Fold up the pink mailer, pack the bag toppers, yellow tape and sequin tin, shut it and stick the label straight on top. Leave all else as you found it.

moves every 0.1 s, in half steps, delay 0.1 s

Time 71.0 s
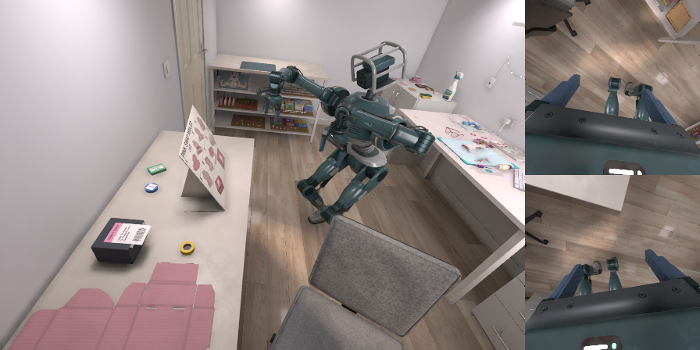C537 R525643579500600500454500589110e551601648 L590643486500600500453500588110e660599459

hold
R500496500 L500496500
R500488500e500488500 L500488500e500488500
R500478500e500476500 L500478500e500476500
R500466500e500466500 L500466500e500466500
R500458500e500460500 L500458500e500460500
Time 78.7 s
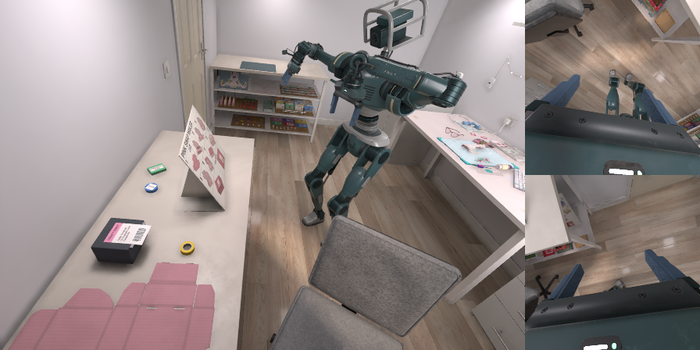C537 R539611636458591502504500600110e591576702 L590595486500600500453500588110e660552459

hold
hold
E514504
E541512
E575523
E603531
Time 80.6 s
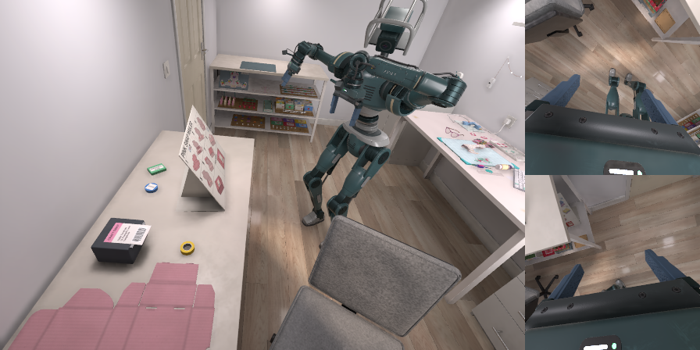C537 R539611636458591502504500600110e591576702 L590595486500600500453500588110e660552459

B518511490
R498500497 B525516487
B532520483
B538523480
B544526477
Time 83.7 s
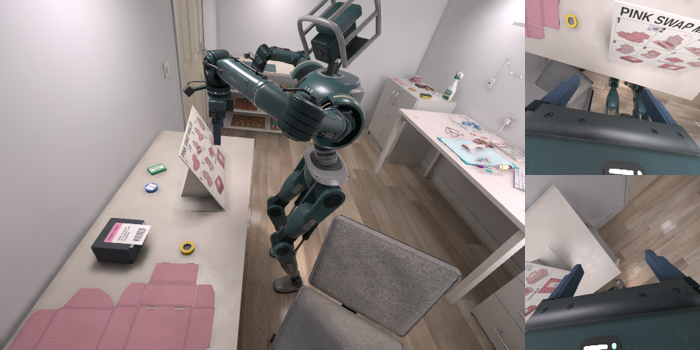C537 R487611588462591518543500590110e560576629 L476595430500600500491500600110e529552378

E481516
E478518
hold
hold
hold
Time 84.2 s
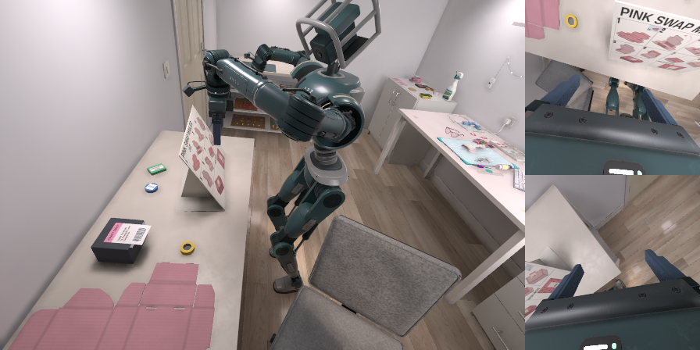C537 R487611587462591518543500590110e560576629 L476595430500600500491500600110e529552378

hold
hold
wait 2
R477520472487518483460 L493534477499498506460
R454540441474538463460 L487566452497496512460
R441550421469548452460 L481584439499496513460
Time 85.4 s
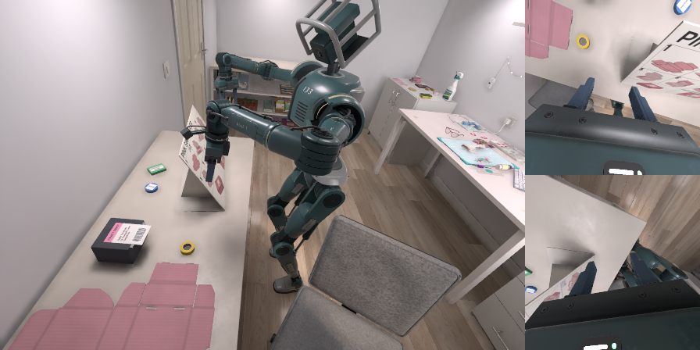C537 R467627561520597486584490553056e516591614 L471624409482598497485501599061e540566367

R430540412464552452500 L484586436497496517500
R430540412464552452500 L484588436497496517500e526528488
R435540415469548455500 L484586436497496517500e522526490
R447544418472542461500 L484586436497494517500e516524493
R475544430482528477500 L485588434497494517500
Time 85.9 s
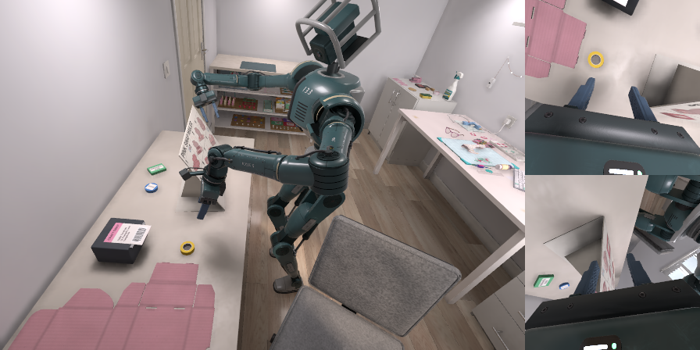C537 R449638537544570444589460519050e498601592 L466648391468594493481501598061e548576363

R503544446492514490500 L485586437498496518500
R521542454 L491560457
R526542458499502502460 L497524482500498504500
R520530472499500502460
R509512489499500502460
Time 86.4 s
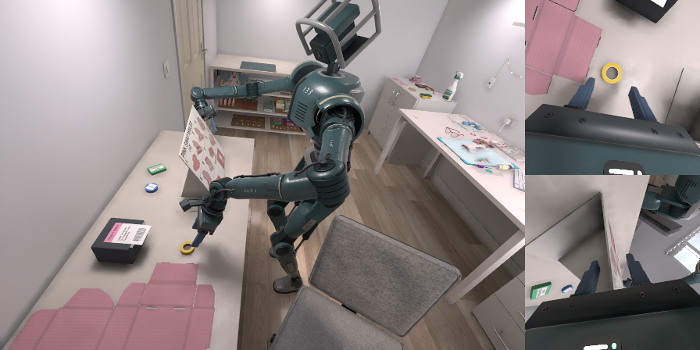C537 R452649522543563436588453513043e498610585 L463664380459591491478500597061e549581362

R501502498499500502461
R499500502500500500500
hold
hold
hold
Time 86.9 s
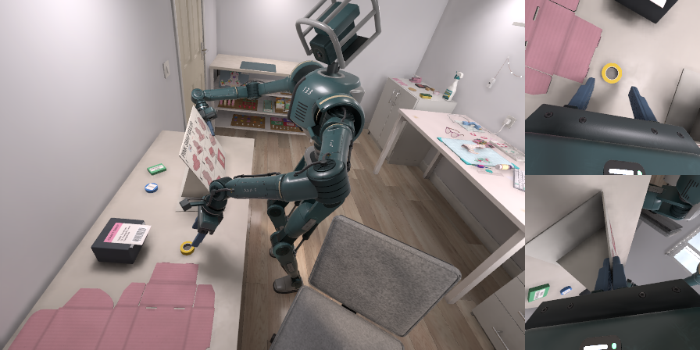C537 R452650522544563436587453514004e498611585 L463664380459591491478500597061e550581362

hold
hold
hold
R507502526500506504500
R518502551500510504500
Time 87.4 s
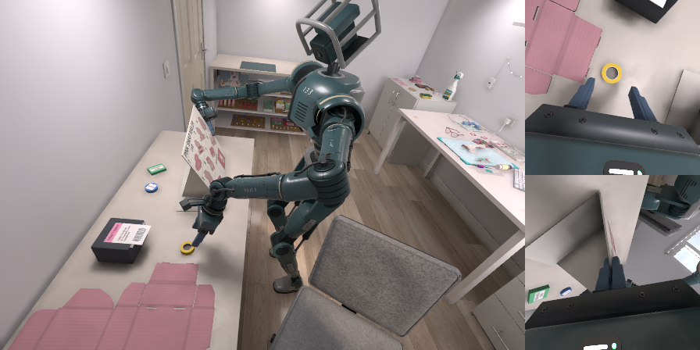C537 R453650522544563436587453513003e498611585 L463664380459591491477500597061e550581362

R525504565498512503500
R526504564499510502500
R526504561499510502500
R526504561499510502500
R526504564499510502500
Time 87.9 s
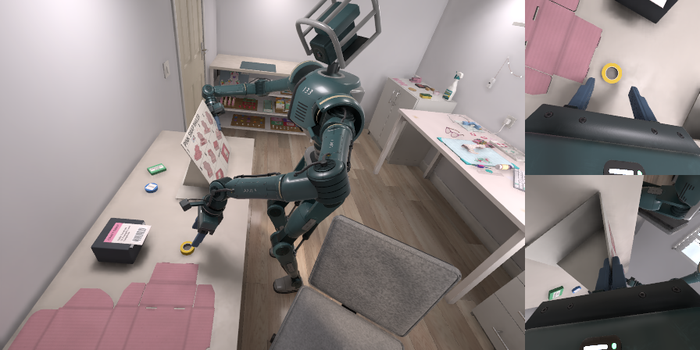C537 R459649538535563431588453502003e509611600 L463664380459591491478500597061e550581362

R526504564499510502500
R527504562499510502500
R527504562499510502500
R527504562499512502500
R526504561499514502500
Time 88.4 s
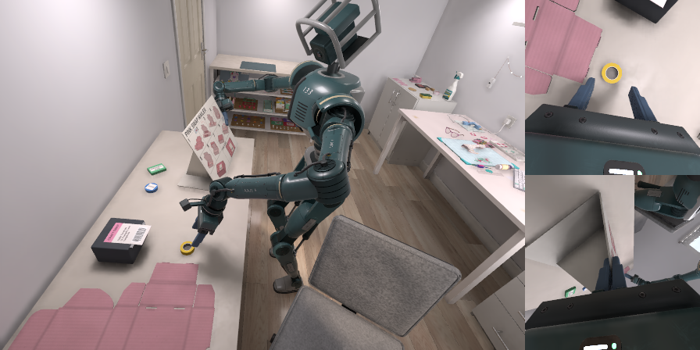C537 R466650554528563428588453492003e521607612 L463664380459591491478500597061e550581362

R529504560501514503500
R530504558501516503500
R530504558501520503500
R530504558501522503500
R531504557501522503500
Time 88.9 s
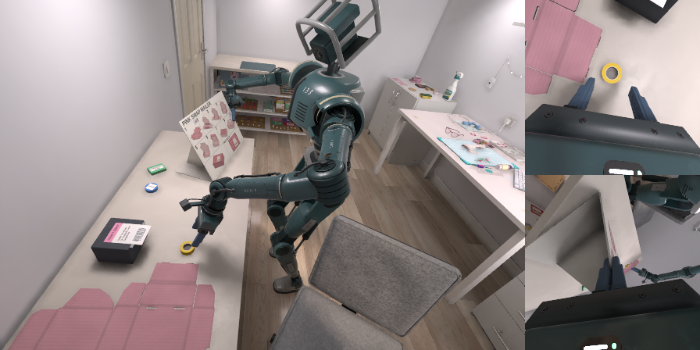C537 R473649570514563424585453476003e536599622 L463664380459591491478500597061e550581362

R528504553501524503500
R524504545501526503500
R517504537501526503500
R509504527502524501500
R502504520502524501500
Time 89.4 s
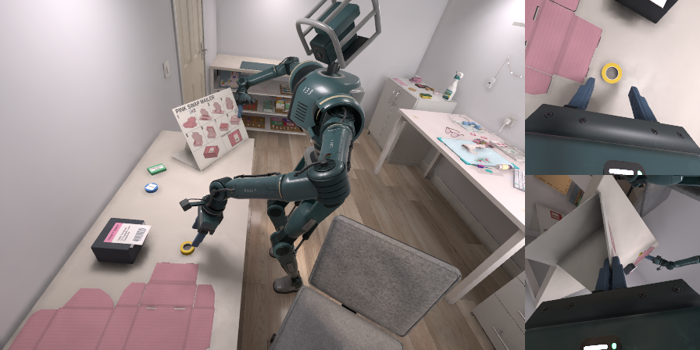C537 R479649581494563423576453455003e549584628 L463664380459591491478500597061e550581362

R495504511501526503500
R489504503501528503500
R480504497502530504500
R475502494503534502500
R471502494505536503500
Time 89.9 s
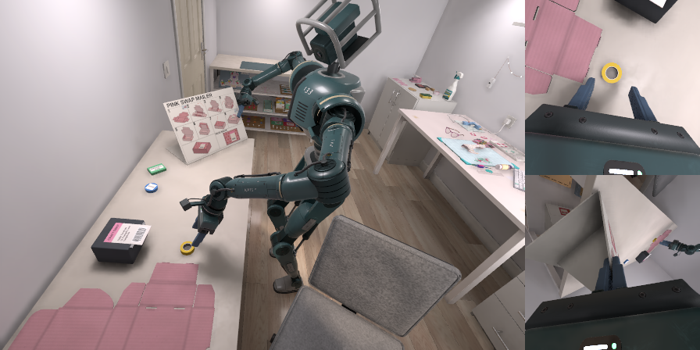C537 R477650583477562425564452440003e553577628 L463664380459591491478500597061e550581362

R475502494506532501500
R486504496504520500500
R496504500503506499527
hold
hold
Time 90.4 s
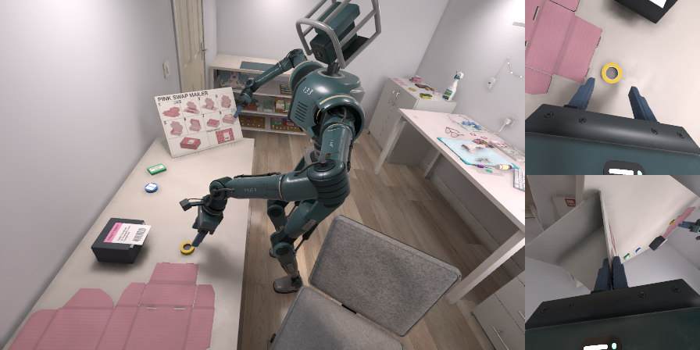C537 R473650581463563431553453429010e554574628 L463664380459591491478500597061e550581362

hold
hold
hold
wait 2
R502496504
R512482519e519486500
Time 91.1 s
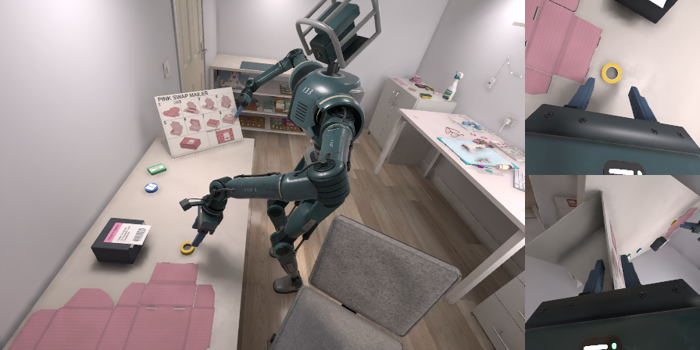C537 R473650581463563432553454429030e554574628 L463664380459591491478500597061e550581362

R520466536e527470498
R524456545e531462496
R524460545e535472496
R514476527e524490499
R505492508500500500500
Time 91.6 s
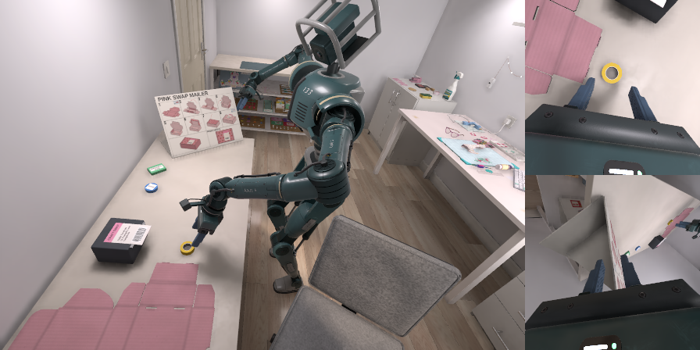C537 R478641591463563432553454428030e561567628 L463664380459591491478500597061e550581362

hold
hold
L484522495
L469542490
L466550491
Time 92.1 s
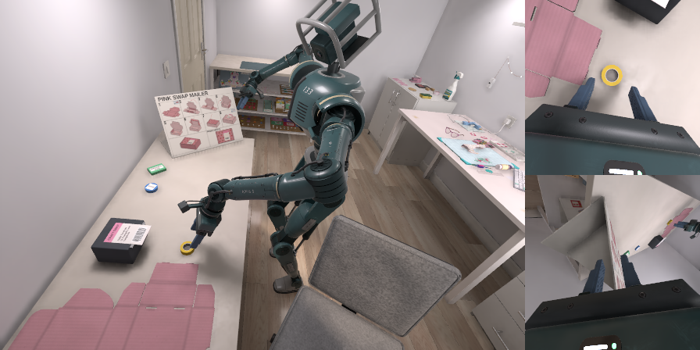C537 R478640592463563432553454428030e563566628 L461667379459591491478500597061e548581363

L472546492500498500500
L478542493
L482538496e470510514
L489524498
hold
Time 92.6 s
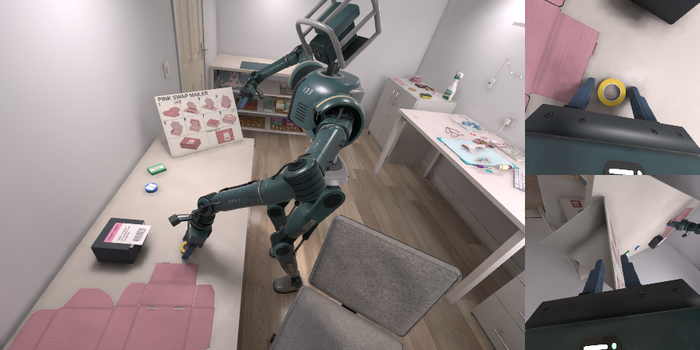C537 R478640591463563432553454429030e563567628 L454678377459591490477500597061e537586367

hold
L498504499500500500497
hold
L498504499500500500497
hold
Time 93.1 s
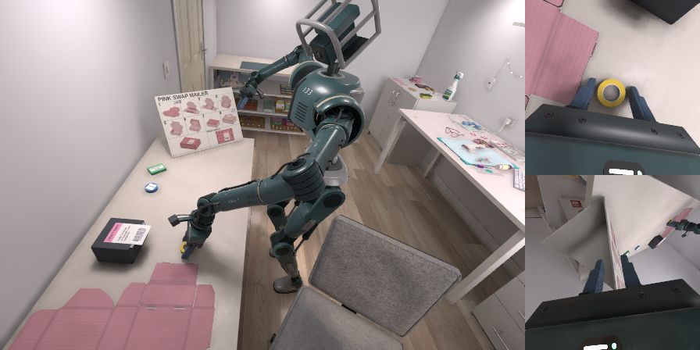C537 R478640592463563432553454429030e563567628 L454678377459591490477500597057e537586368

L498504499500500500497
hold
L498504499500500500497
hold
L498504499500500500497
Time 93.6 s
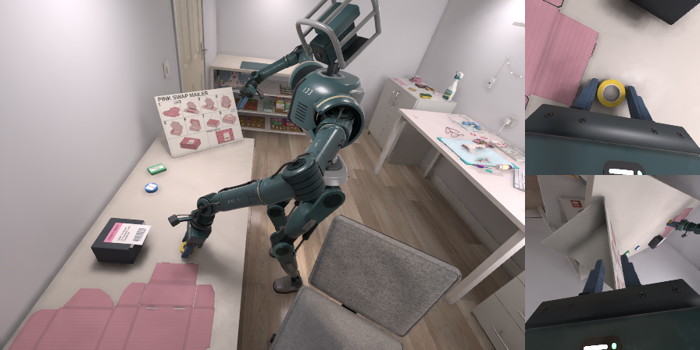C537 R478640592463563432553454429030e563567628 L454678377459591490477500597051e536586368

hold
L498504499500500500497
hold
L500504500500500500497
hold
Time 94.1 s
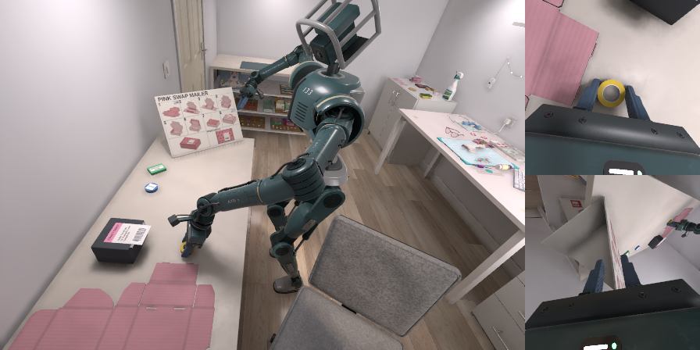C537 R478640591463563432553454429030e563567628 L454678377459591490477500597044e536586368

L500504500500500500497
hold
L501500498500500500497
L506478499
L508450498500500500497
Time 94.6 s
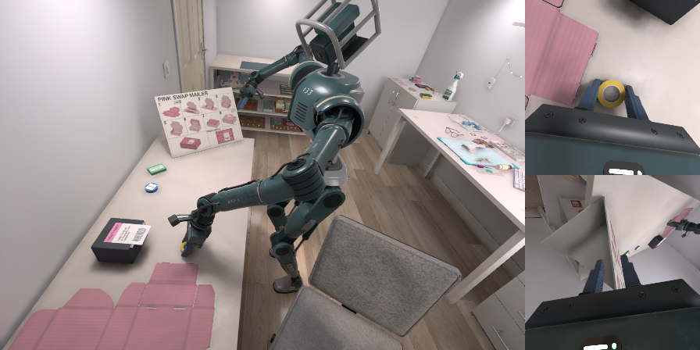C537 R478640591463563432553454428030e563567628 L454678377459591490477500597043e537586368

L509434501
L511440502
L506464501500500500497
hold
hold
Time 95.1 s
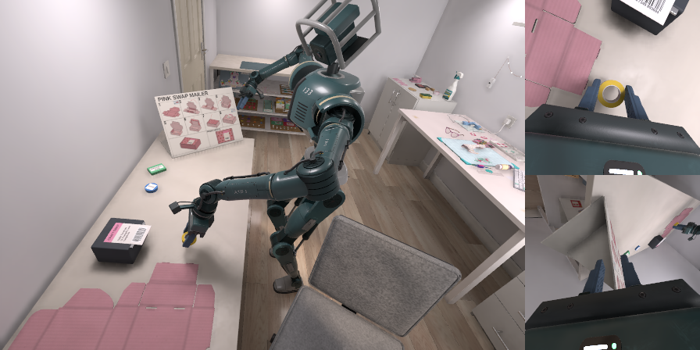C537 R478640591463563432553454429030e563567628 L457665377459591490477500597043e544581364

hold
hold
L485500550500506500500e473494509
L471498600500512500500e443494523
L464498622500514500500e433496531
L465500620500514500500e430500537
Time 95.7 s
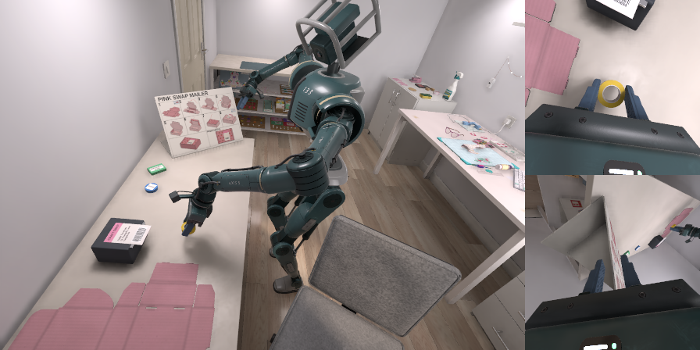C537 R478640591463563432553454428030e563566628 L452665391458591493483500598043e538581367

L467500618500514500500e430502541
L468498616500514500500e430502548
L467498618500514500500e430502553
L467498618500514500500e432504559
Re500500500 L467500618500516500500e435508566
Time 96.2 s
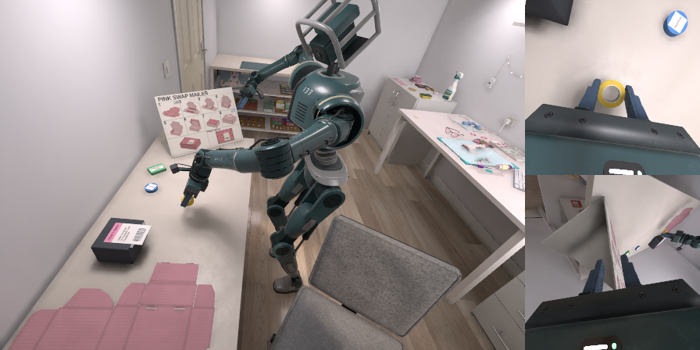C537 R478640591463563432552454428030e563567628 L442664427458591498497500600043e515581383

L467498618500516500500e438506572
L467498618500514500500
L467498618502514501500
L467498618502514501500
L466500615500514500500e458514594
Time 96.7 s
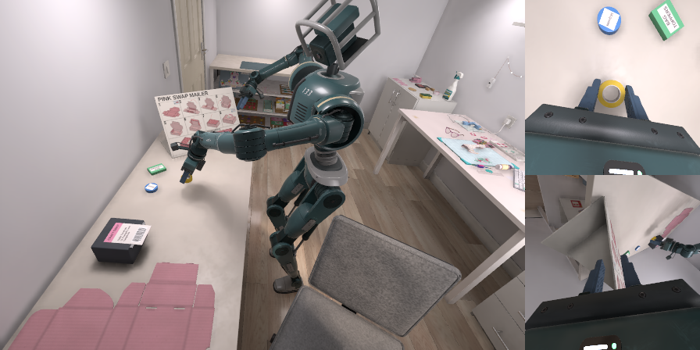C537 R478640591463563432553454428030e563567628 L434664456458591504510500600043e503584400

L465498617500514500500e464512600
L467500618501514503500e473518601
L470506613501514503500e480522603
L470514601500514500500
L479540567
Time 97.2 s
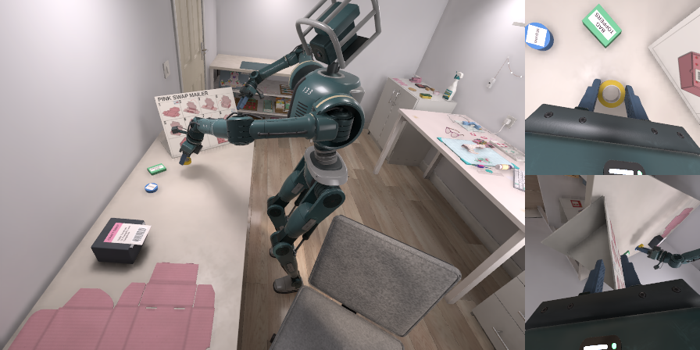C537 R478640591463563432553454428030e563566628 L425665488459591509523500597043e494588427

L492564532500504500500
L496562507501502503500
L497546501501500503519
L498524499
hold
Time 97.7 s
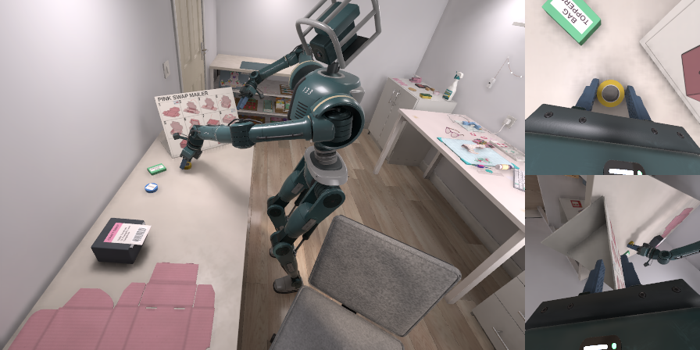C537 R478640591463563432553454428030e563566628 L423678495459591511525500597052e495600441

hold
L500504500
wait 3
L506464499
L512426489500500500528e486440458
L513426452499496502500
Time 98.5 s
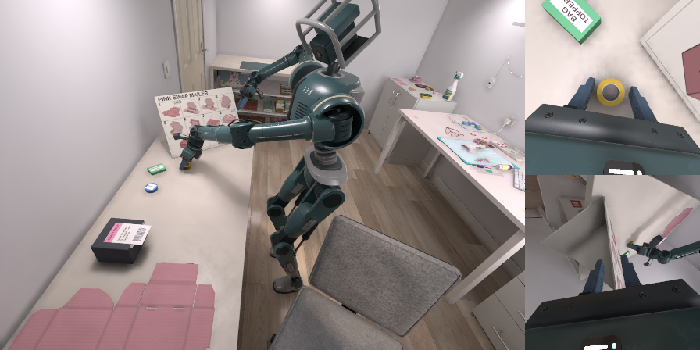C537 R478640591463563432553454429030e563567628 L423676495459591511525500597062e495598439

L516456413499492502500
L514482386500492500500
L512498375501490503500e523478394
L512504371501490503500
L512504371499490502500
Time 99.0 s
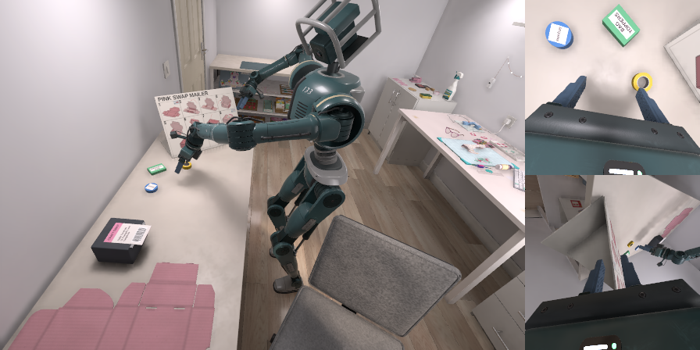C537 R478640591463563432553454429030e562566628 L427665472456590508519500598090e497587415

L512504371499490502500e538492416
L513506374501488503500e545488420
L513504374501488503500
L514506372499490502500
R500502500 L511506373499490502500
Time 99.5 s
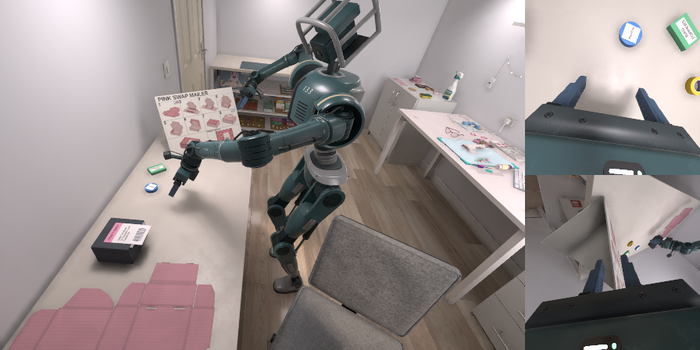C537 R478640591463563432553454429030e562566628 L430666436453588504509501600090e508584391

L511504373501490503500e551496445
L511504373501488503500e548494452
L511502373501488503500e547496459
L512502371499490502500
L514504372498490503500
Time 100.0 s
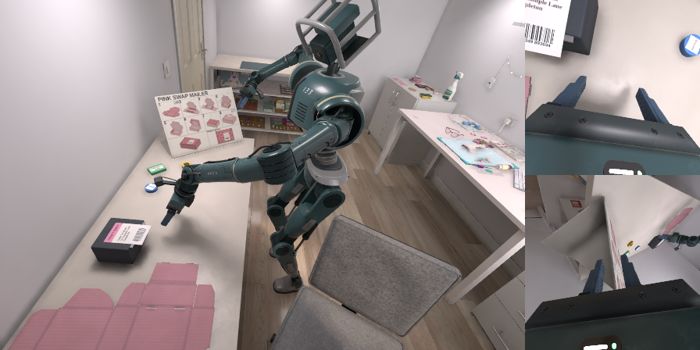C537 R478640591463563432553454429030e563566628 L434667401451587499499500600090e522584377

L513506374500490504500
L511504373501488503500
L511504373499488502500
L511504373498490503500
L511506373500490504500e507518497
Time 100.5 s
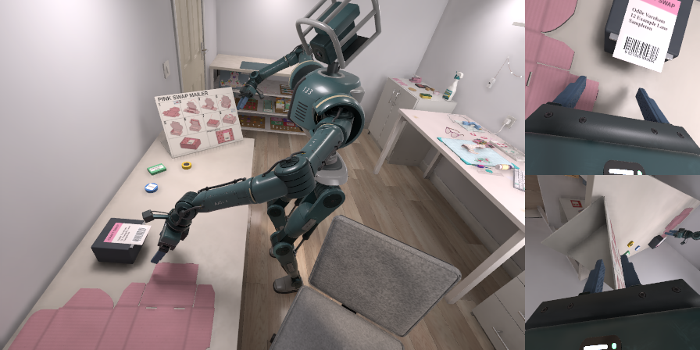C537 R478640591463563432553454429030e562566628 L437668366449586494489500599090e532587370

L511510380501490503500
L507524420499494502500
L504542460
L501546484
L500542496
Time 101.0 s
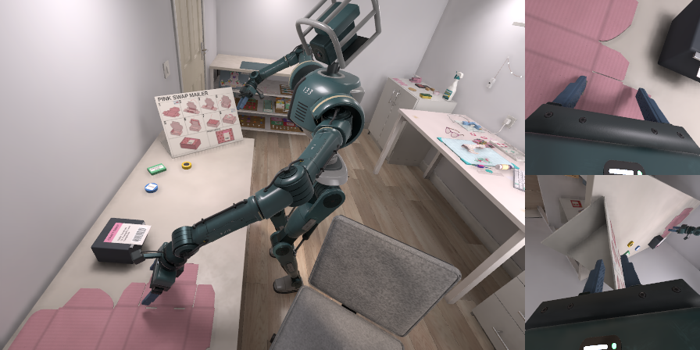C537 R478640591463563432553454428030e563567628 L440674341448585491483500598090e532595372

L499526502500498500500
hold
hold
hold
L520512505498494496500
